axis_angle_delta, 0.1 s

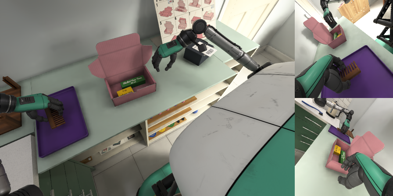R 525 -157 1003, 4 17 -99, 33 93 17, 26, tips 15 26 124, 21 68 125, 4 68 126, -12 68 122, -27 70 110. L 567 357 961, 0 0 -100, -8 100 0, 41, tips 15 -20 124, 20 -75 125, 4 -77 126, -12 -71 121, -28 -90 109. Base. Camera 144 133 1464, 49 -26 -83, -50 -86 -3

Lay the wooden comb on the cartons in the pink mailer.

right position: -0.1 0.0 0.1; rotation: 0.06 -1.00 -0.03 0.1; gripper: 2.6; thumb: 0.0 0.0 0.0; index: 0.1 0.0 0.1; middle: 0.0 0.0 0.0; ring: 0.0 0.0 0.0; little: 0.0 0.0 0.0
left position: -0.8 -1.6 4.1; rotation: -0.03 0.00 1.00 9.3; gripper: 2.7; thumb: 0.1 -1.5 -0.3; index: 0.0 0.9 -0.1; middle: 0.0 0.7 -0.2; ring: 0.0 0.0 0.0; little: 0.0 0.0 0.0
base: 0.0 0.0 0.0
